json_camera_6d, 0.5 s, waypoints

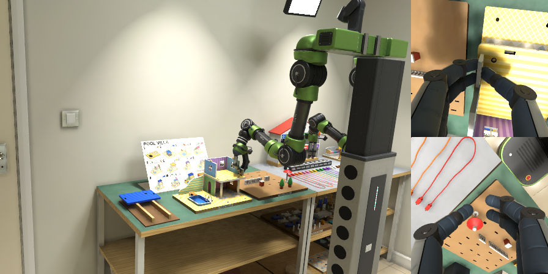R 642 112 2110, -5 98 19, -11 19 -98, 17, tips 0 -18 145, 12 17 146, -12 16 146. L 196 177 1899, 7 97 23, -83 18 -53, 0, tips 0 8 145, 12 -8 146, -12 -8 146. Base. Camera 680, 5 -98 -19
{"right": {"position": [0.642, 0.112, 2.110], "rotation": [0.992, 0.072, -0.100, -0.112, 0.187, -0.976], "gripper": 0.017, "thumb": [0.000, -0.018, 0.145], "index": [0.012, 0.017, 0.146], "middle": [-0.012, 0.016, 0.146]}, "left": {"position": [0.196, 0.177, 1.899], "rotation": [0.559, 0.153, -0.815, -0.826, 0.182, -0.533], "gripper": 0.000, "thumb": [0.000, 0.008, 0.145], "index": [0.012, -0.008, 0.146], "middle": [-0.012, -0.008, 0.146]}, "base": [0.000, 0.000, 0.000]}

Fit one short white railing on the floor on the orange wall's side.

{"right": {"position": [0.642, 0.112, 2.110], "rotation": [0.992, 0.073, -0.100, -0.112, 0.187, -0.976], "gripper": 0.017, "thumb": [0.000, -0.018, 0.145], "index": [0.012, 0.017, 0.146], "middle": [-0.012, 0.016, 0.146]}, "left": {"position": [0.196, 0.190, 1.902], "rotation": [0.559, 0.153, -0.815, -0.826, 0.182, -0.533], "gripper": 0.000, "thumb": [0.000, -0.005, 0.139], "index": [0.012, 0.005, 0.141], "middle": [-0.012, 0.004, 0.141]}, "base": [0.000, 0.000, 0.000]}
